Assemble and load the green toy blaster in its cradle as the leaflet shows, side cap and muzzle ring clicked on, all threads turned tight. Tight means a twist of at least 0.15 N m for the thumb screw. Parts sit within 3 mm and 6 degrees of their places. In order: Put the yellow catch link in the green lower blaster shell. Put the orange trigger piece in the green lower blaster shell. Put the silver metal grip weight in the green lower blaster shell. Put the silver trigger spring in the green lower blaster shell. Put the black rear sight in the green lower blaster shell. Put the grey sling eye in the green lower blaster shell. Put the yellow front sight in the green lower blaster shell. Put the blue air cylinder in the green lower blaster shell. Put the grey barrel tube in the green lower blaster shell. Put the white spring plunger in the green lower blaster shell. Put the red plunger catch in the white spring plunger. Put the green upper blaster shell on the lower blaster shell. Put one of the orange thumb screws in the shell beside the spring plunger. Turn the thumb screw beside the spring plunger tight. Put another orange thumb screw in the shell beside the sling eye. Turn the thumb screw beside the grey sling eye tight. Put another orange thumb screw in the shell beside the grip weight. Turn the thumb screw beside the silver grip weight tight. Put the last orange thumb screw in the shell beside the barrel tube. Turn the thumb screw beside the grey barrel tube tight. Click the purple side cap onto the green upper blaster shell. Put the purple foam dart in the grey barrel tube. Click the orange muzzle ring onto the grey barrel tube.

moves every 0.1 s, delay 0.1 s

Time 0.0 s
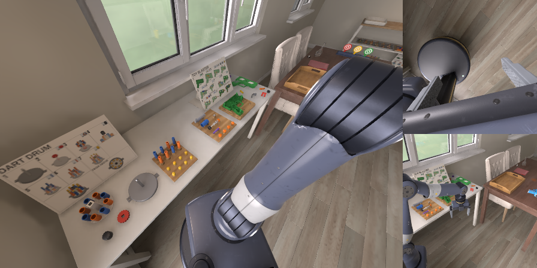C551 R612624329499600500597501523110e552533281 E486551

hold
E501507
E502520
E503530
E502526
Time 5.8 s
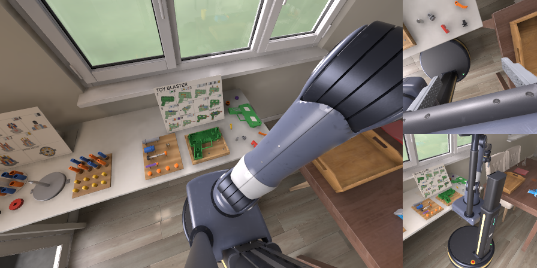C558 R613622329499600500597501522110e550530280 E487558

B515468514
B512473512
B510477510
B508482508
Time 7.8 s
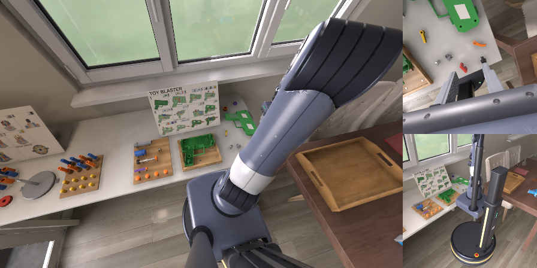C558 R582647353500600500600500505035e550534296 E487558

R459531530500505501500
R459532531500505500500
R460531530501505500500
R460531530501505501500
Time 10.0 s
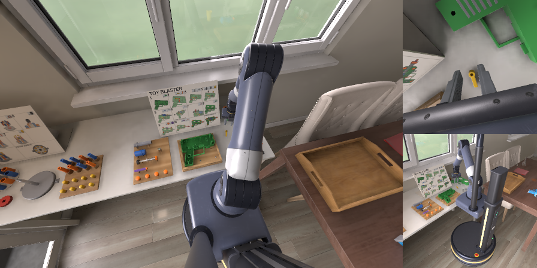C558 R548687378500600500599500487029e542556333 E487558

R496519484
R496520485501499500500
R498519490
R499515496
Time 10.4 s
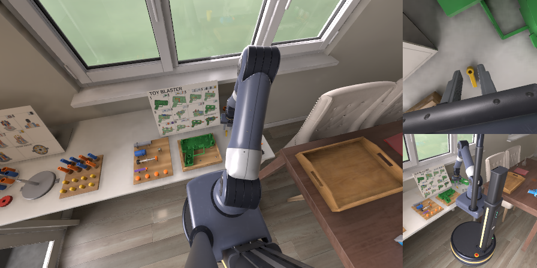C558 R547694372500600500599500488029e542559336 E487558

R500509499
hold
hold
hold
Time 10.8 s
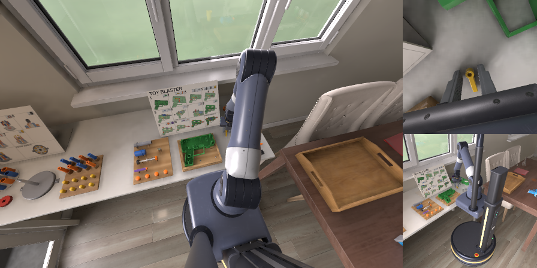C558 R546699371500600500599500488029e543562338 E487558

R500499499500500500478
hold
hold
hold
hold
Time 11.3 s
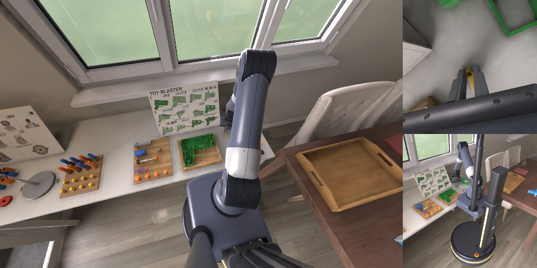C558 R546699371500600500599500488014e543562338 E487558

hold
R500495500
R500485499
R500473499500496500500
R500461499500489500500
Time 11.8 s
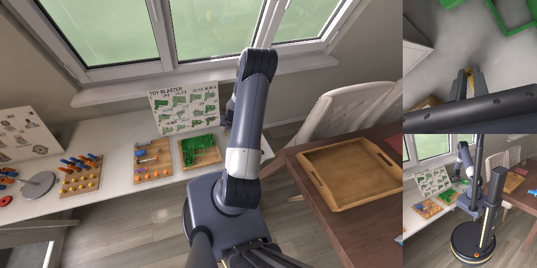C558 R546696371500600500599500488014e542560336 E487558

R490460493499480500500
R474467484499470500500
R460480476500464500500
R452490472500462500500
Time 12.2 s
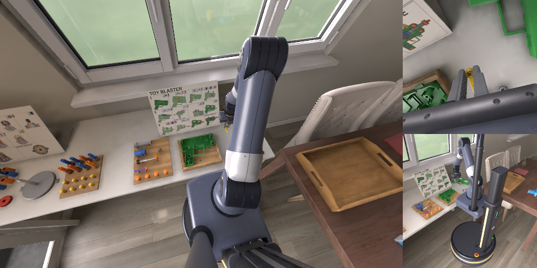C558 R541681368500600500599500517014e538549325 E487558

R450498471500464500500
R448500470500463500500
R448499470500463500500
R448499470500463501500
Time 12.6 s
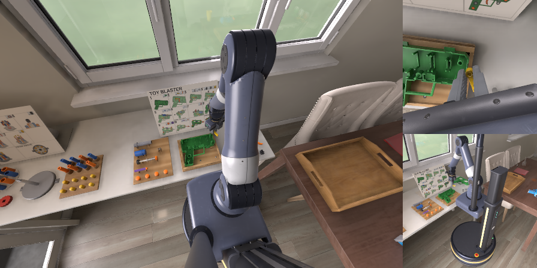C558 R517678354501600501569499573014e522543316 E487558

R451499471499463501500
R453499473499460500500
R456499475500459500500
R460499477500460501500
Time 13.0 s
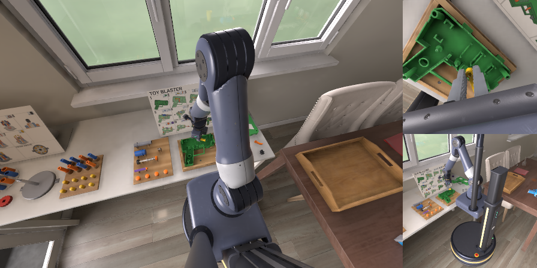C558 R498678344501600500524500597014e513542312 E487558

R470503483500468501500
R483510491500482501500
R493512497500493501500
R499506499500498500500
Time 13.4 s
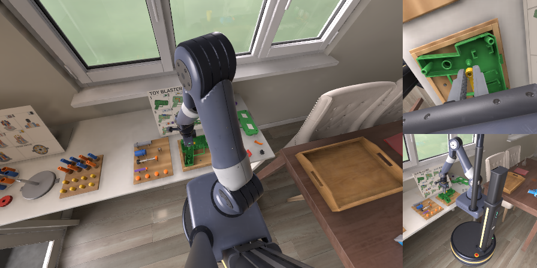C558 R485679336500600501479499598014e505543309 E487558

hold
hold
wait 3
R501500500
hold
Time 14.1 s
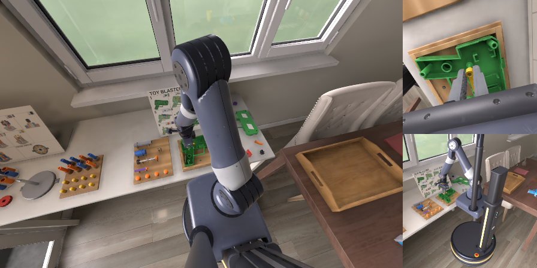C558 R485681336500600501477499597014e504544310 E487558

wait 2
R502506500500499500500
R504513500
R503514500
R501511499
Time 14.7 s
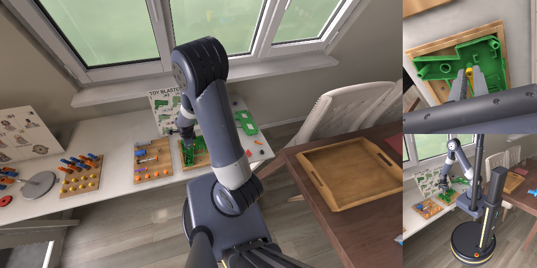C558 R486685336500600500476500597014e502547313 E487558

R500511499
R501510500
R501506500
hold
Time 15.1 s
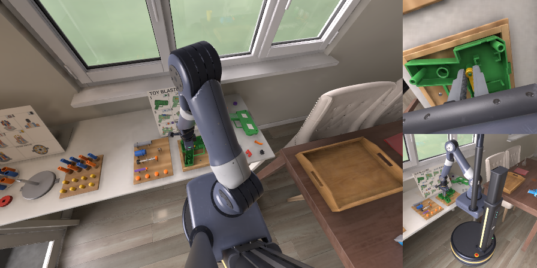C558 R486689336500600501476500597014e500549316 E487558

hold
R501499499499500500510
R501499499499500500506
hold
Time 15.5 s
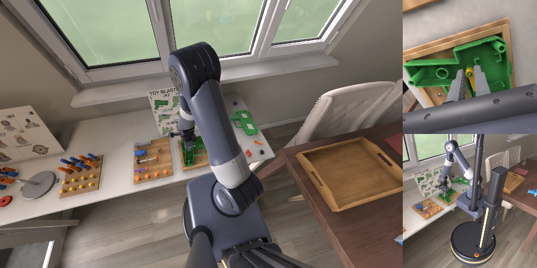C558 R486689336500600500476500597022e500549316 E487558

hold
R501500500
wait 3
R500490500
R503480500500501500506
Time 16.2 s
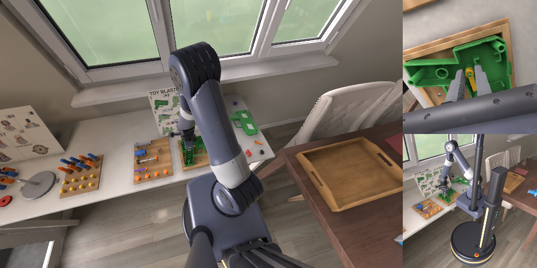C558 R486689336500600500476500597020e500550316 E487558

R515477501500507500500
R529479504500513500500
R545487507500514500500
R557496508500512500500
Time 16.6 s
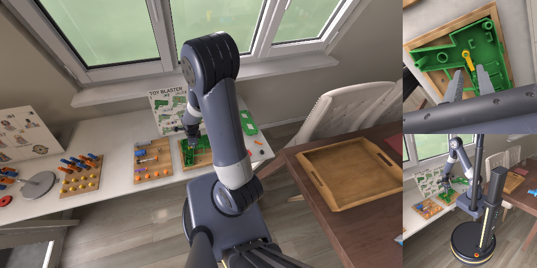C558 R497680338500600500491500600026e512542311 E487558

R561500509500511500500
R563500510501511499500
R562500509501511499500
R562500509500511499500
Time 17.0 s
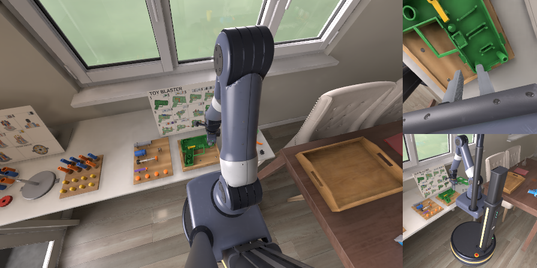C558 R520680341500600500506500600026e523541314 E487558

R564500509500511499500
R563500509500511499500
R562500509500511499500
R562500509500511499500
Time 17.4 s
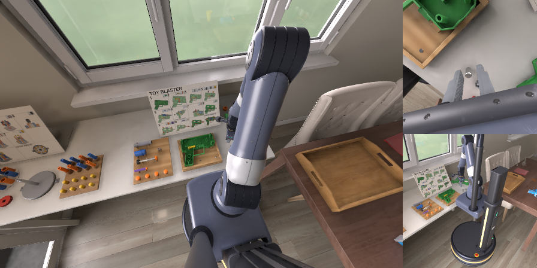C558 R547680345499600500523500597026e540541316 E487558

R562500509500511499500
R563500509500511499500
R562500509500511499500
R558502509500510499500
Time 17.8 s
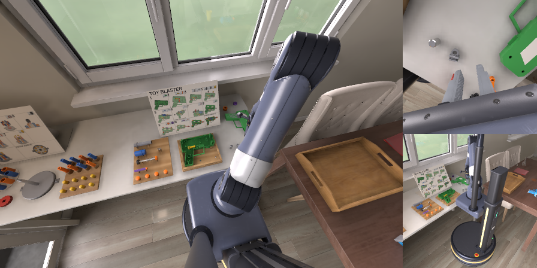C558 R573680349499600500539500592026e556544315 E487558

R546515507500511499500
R530528505500511499500
R514530503500508499500
R504524501500505499500
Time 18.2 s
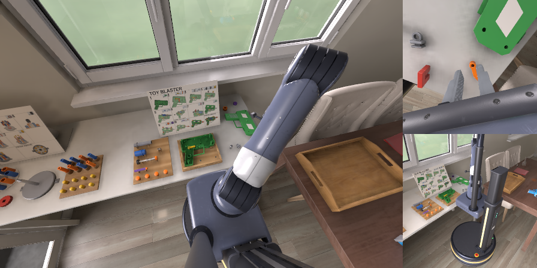C558 R590688352499600500553500585026e568552319 E487558

R500514500
hold
hold
hold
hold
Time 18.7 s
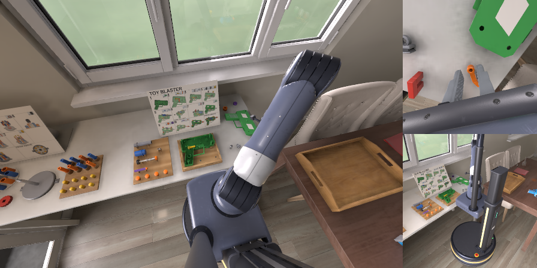C558 R590693352500600500555500583026e571557323 E487558

hold
R499499499
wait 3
R508503495
R516506491
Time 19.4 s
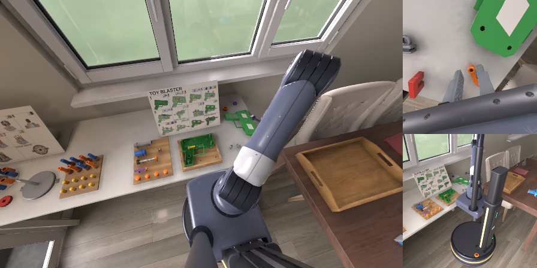C558 R590693352500600500555500583026e572557322 E487558

R513511492
R505514496
R501509499
hold
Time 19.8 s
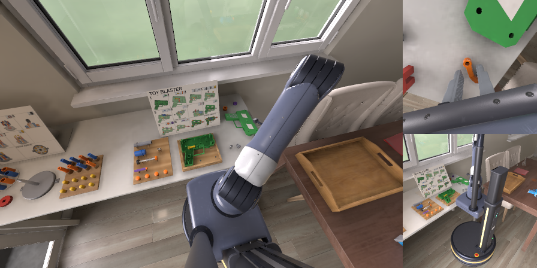C558 R595697349500600500555500583026e576560323 E487558

hold
hold
R500500499500499500474
hold
hold
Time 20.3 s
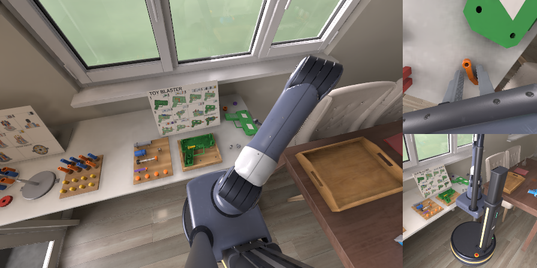C558 R595698349500600500555500584022e576561323 E487558

hold
hold
hold
R499494500
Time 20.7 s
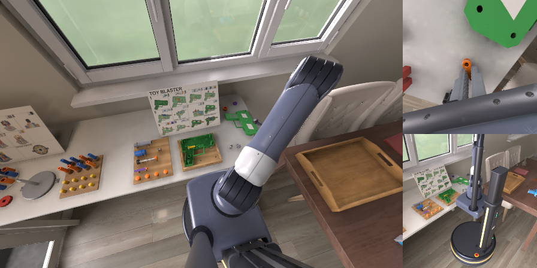C558 R595698349500600500555500584008e576561323 E487558

R499485500
R499473499500502500500
R499461499500505500500
R487459497500509500500
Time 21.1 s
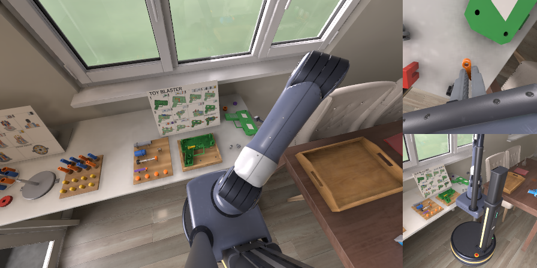C558 R595689349500600500557500583008e573556320 E487558

R467470495500511500500
R452483493500511500500
R443492491500511501500
R442499491500511501500
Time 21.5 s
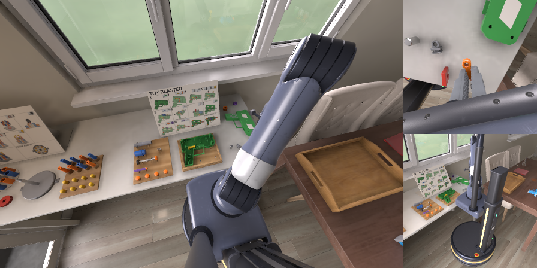C558 R580678347501600500569499572008e562545313 E487558

R441501491500512501500
R440500491500512501500
R440500491500511501500
R439500491500511501500
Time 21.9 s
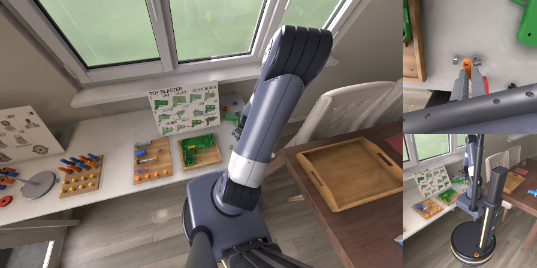C558 R554678343501600500581499559008e548541313 E487558

R441500491500511501500
R441500491500511501500
R439500491500512501500
R440500491500513502500
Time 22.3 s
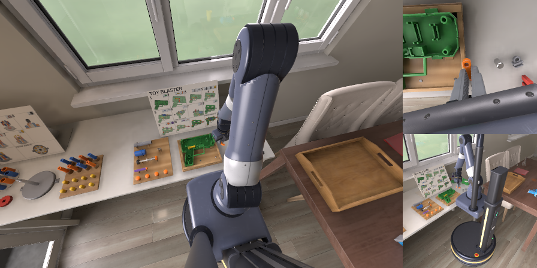C558 R529678339502600499589499545008e532539312 E487558

R440500491500515502500
R445501491500515501500
R453503492500514501500
R468507495500510501500
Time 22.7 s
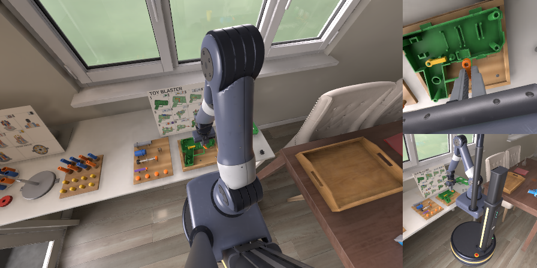C558 R505678335502600500597499525008e517539309 E487558

R483514498
R495514500
R499507501500500501500
hold
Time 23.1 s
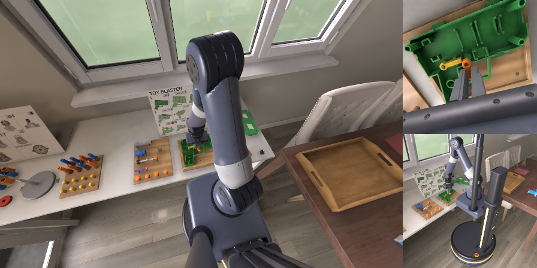C558 R498683334501600499598499518008e510543312 E487558

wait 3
R501500500
R502500500
hold
hold
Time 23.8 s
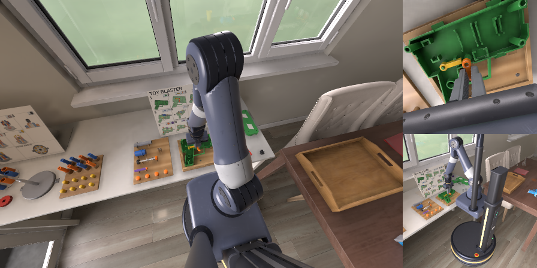C558 R498683335500600499598500518008e510543313 E487558

hold
R500501499499501500500
R500503499499502500500
R501506499500501500500
R501509499502500500500
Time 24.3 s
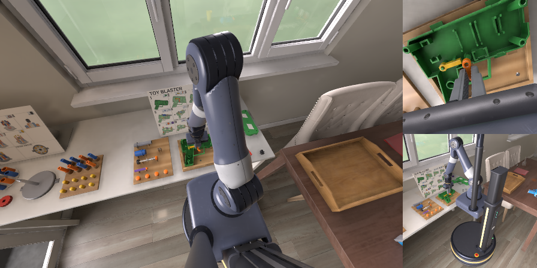C558 R498684335501600499599500517008e510544314 E487558

R501511499503500501500
R501510499503500501500
R501506499
hold
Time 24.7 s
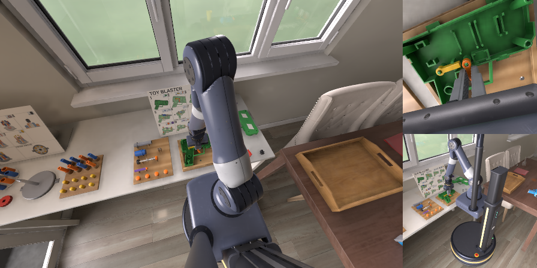C558 R498688334500600502599500517008e508547317 E487558

hold
R501500499500500500510
R501500499500500500506
hold
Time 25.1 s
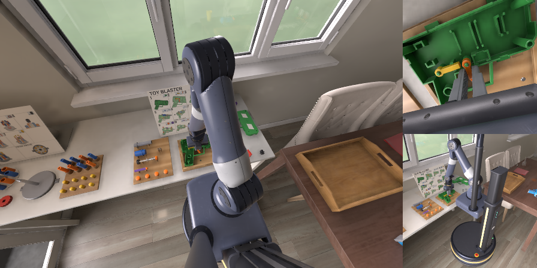C558 R499689334500600502599500517015e507547317 E487558

R500499500
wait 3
R501490500
R504481500500503500517
R516478502500515501500
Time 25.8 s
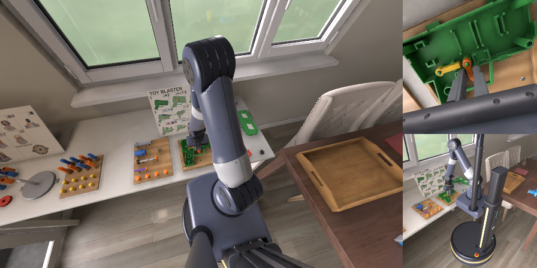C558 R498687334500600502599500517014e508546316 E487558

R530482504499528501500
R546489506499533501500
R557497508499533500500
R562500509500533500500
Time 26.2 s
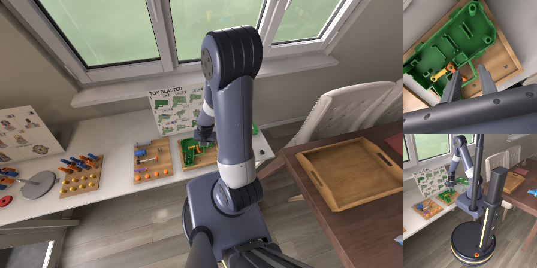C558 R511680336499600502598501482031e519540311 E487558

R564500509500533500500
R565500509499533500500
R563501508499533499500
R555507507499533499500
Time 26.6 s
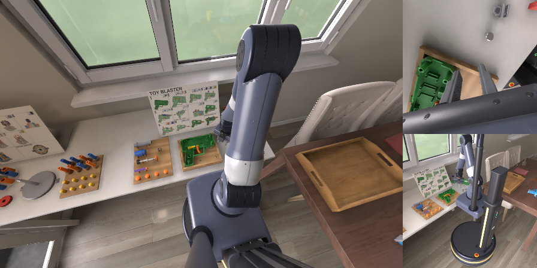C558 R537680340499600501578501437031e537540314 E487558

R544513506500531499500
R525519504500521499500
R508521502500511499500
R501514500500505499500
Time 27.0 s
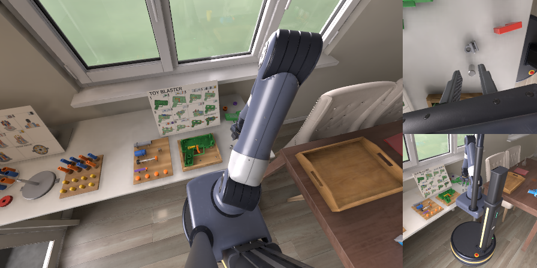C558 R555685342499600500544501410031e549545319 E487558

hold
R500500500
hold
hold
